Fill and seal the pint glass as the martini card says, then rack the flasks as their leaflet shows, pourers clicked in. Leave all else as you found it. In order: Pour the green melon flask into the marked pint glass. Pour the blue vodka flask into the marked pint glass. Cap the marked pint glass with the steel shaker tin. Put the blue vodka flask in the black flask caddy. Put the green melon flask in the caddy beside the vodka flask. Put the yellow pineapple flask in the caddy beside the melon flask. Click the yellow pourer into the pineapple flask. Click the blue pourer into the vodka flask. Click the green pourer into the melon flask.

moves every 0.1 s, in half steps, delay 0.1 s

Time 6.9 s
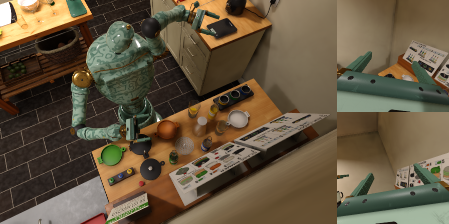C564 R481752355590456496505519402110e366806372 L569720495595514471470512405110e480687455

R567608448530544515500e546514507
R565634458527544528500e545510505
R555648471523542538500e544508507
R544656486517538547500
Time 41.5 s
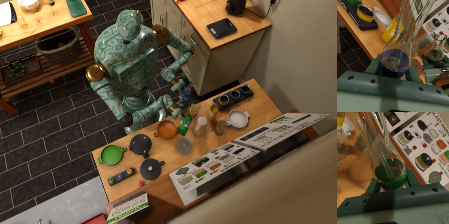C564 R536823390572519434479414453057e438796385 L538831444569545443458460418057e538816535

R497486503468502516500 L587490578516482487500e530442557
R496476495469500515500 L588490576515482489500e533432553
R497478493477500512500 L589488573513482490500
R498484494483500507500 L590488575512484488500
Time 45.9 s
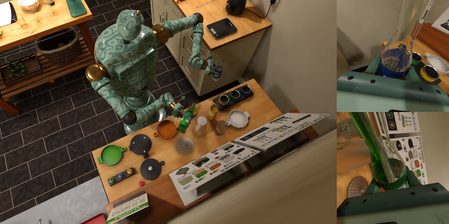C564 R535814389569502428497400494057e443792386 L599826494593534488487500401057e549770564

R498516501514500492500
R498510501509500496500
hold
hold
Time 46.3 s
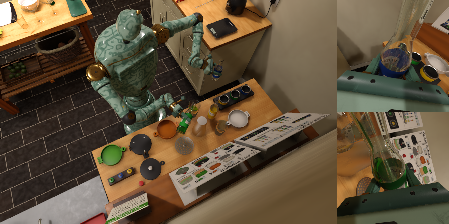C564 R536817389569506428492402484057e442794387 L599826494593534488487500401057e549770564

R498498501
hold
hold
hold
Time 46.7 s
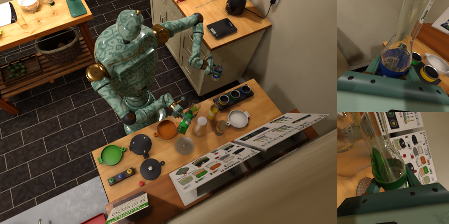C564 R536817389569506428493401485057e442794387 L599826494593534488487500401057e549770564

hold
hold
hold
hold
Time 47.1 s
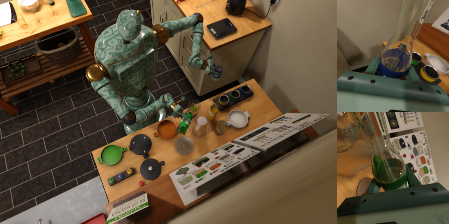C564 R536817389569506428493401485057e442794387 L599826494593534488487500401057e549770564

hold
hold
hold
hold
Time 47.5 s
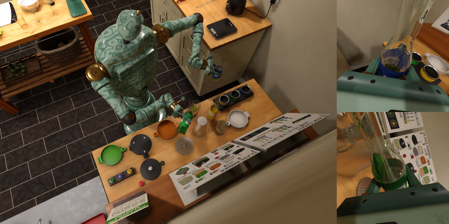C564 R536817389569506428493401485057e442794387 L599826494593534488487500401057e549770564

hold
hold
hold
R498492501496500502500
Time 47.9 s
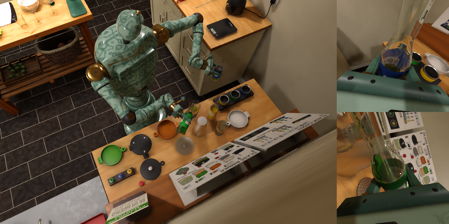C564 R536817389569506428493401485057e442794387 L599826494593534488487500401057e549770564

R498484501491500504500
R498480501485500506500
R498478501485500506500
R498480501486500508500
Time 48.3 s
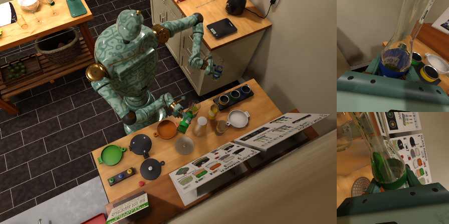C564 R535815389569503428496400492057e443793386 L599826494593534488487500401057e549770564

R498482501490500506500
R498490501494500502500
hold
hold
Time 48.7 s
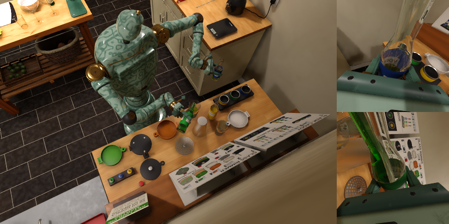C564 R535812389569501428499400498057e443792386 L599826494593534488487500401057e549770564

hold
R498500501502500499500
R498506501507500497500
R497512499512500493500
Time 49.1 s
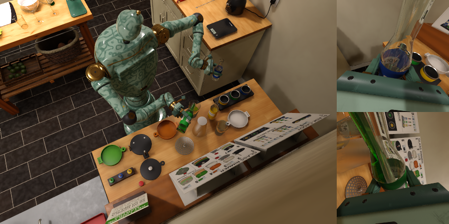C564 R535813389569501428499400497057e443792386 L599826494593534488487500401057e549770564

R497516499514500492500
R498514501512500493500
R499510503508500494500
hold
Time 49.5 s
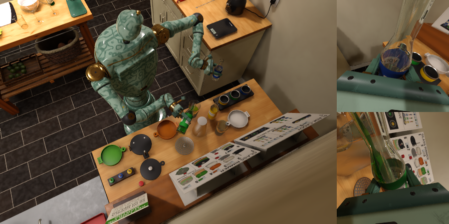C564 R535816389569505428493401487057e442794387 L599826494593534488487500401057e549770564

R498498501
R497498499500500500500
hold
hold
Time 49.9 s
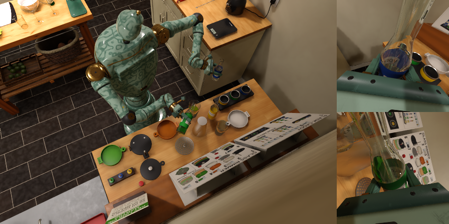C564 R535817389569505428492401486057e442794387 L599826494593534488487500401057e549770564

hold
hold
hold
hold
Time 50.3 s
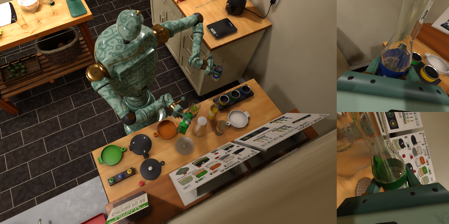C564 R535817389569505428493401486057e442794387 L599826494593534488487500401057e549770564

hold
hold
hold
hold
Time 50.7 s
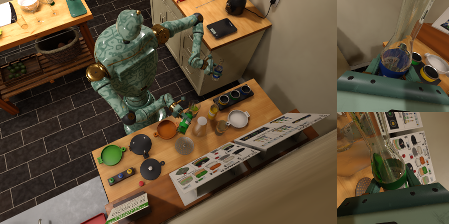C564 R535817389569505428493401486057e442794387 L599826494593534488487500401057e549770564

hold
hold
hold
hold
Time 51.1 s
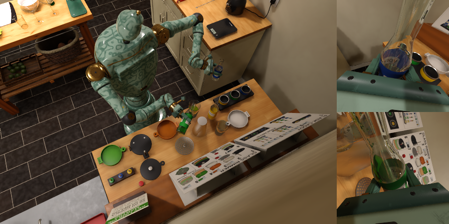C564 R535817389569505428493401486057e442794387 L599826494593534488487500401057e549770564

hold
hold
hold
hold
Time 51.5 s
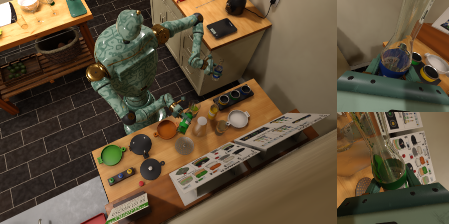C564 R535817389569505428493401486057e442794387 L599826494593534488487500401057e549770564

hold
hold
hold
R499500503504500498500
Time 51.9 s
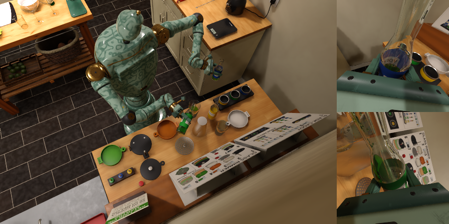C564 R535817389569505428493401486057e442794387 L599826494593534488487500401057e549770564

R500506504511500495500
R500514506520500490500
R500520506525500487500
R498522505529500486500
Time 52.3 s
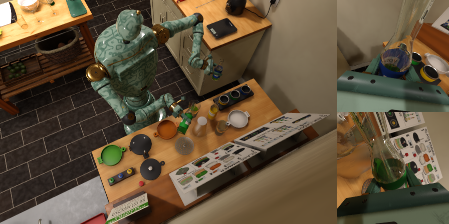C564 R536819390570509429487404475057e442796387 L599826494593534488487500401057e549770564

R494522500530502483500
R484516487529504481500
R471506473529504481500
R461502460529506481500
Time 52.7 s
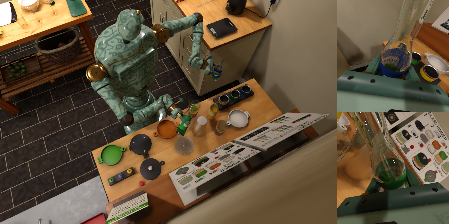C564 R535824389570516431477413457057e438799387 L599826494593534488487500401057e549770564

R456500451529508481500
R455500449528508479500e447496466
R456498451528508479500
R457498453526510480500
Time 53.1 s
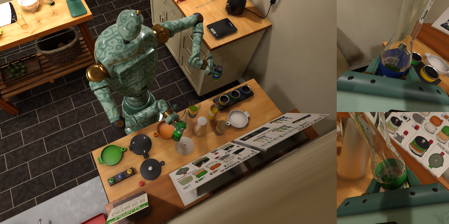C564 R525824378570522432461432438057e427800380 L599826494593534488487500401057e549770564

R454500452527510482500
R456498451527508482500
R457498453526508480500
R456498451528508479500
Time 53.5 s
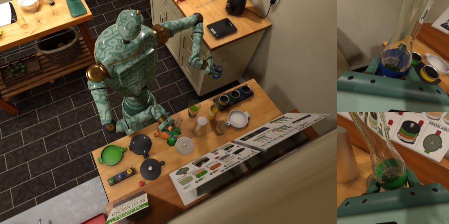C564 R517824369569527433450451429057e414799374 L599826494593534488487500401057e549770564

R456498451528508479500
R457498453528508479500
R454500452529510481500
R457500455527508482500
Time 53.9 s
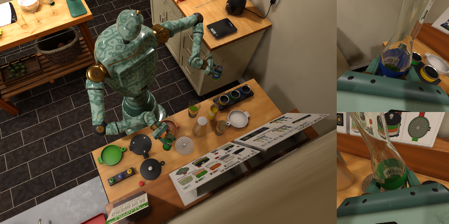C564 R506825357570531436439480423057e401797371 L599826494593534488487500401057e549770564

R461506458524508484500e453482491
R472526470517506489500
R485542485508504494500
R491544495
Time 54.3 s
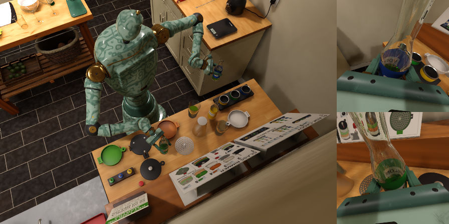C564 R499829349570534438434499425057e392795369 L599825494593534488487500401057e549770564

R496532500500500500500
R496522502 L498496501
R497514503
R499506503
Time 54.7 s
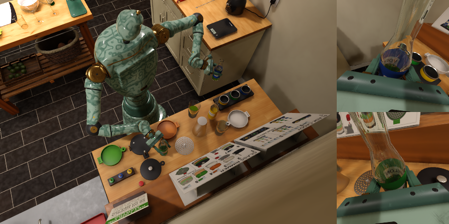C564 R499836349570534438434499425057e391798371 L599826494593534488487500401057e549770564

hold
hold
R498502501
R498506501
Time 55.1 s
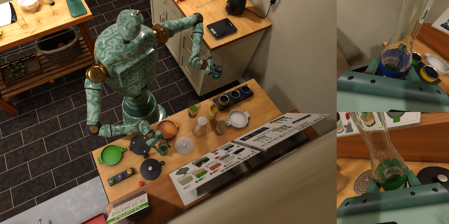C564 R499837349570534438434499425057e391798372 L599825494593534488487500401057e549770564

hold
R498506501500500500500
hold
hold
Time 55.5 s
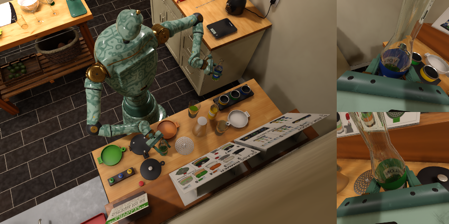C564 R499837349571534438434500425057e391798372 L599826494593534488487500401057e549770564

R498502501
R498500501
R498498501
R500500500500500500524
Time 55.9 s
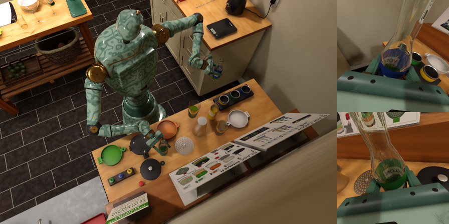C564 R499837349571534438434500425057e391798372 L599826494593534488487500401057e549770564

hold
hold
hold
hold
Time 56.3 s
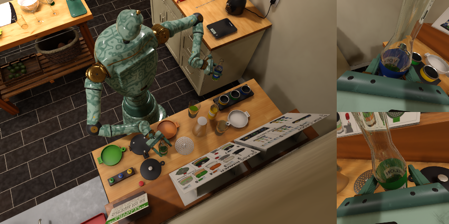C564 R499837349571534438434500425081e391798372 L599826494593534488487500401057e549770564

hold
R488490512
R473480524
R454468541
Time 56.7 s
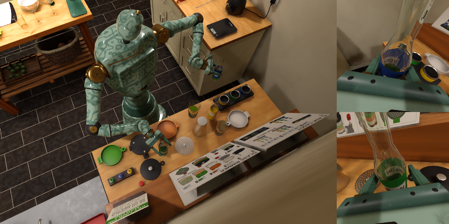C564 R498836350571534438434500425081e390798372 L599826494593534488487500401057e549770564

R445458560500498500503
R470458578502494504500
R504462594504488509505
R534468601505484511500e549510497
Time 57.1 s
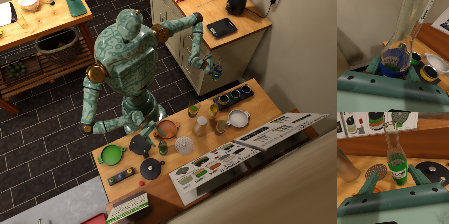C564 R489828365572536441437499423087e382797372 L598825494593534488487500401057e549770564

R553472599505482513505
R569472588508478514500
R583470574509474516506
R594470554510472518500
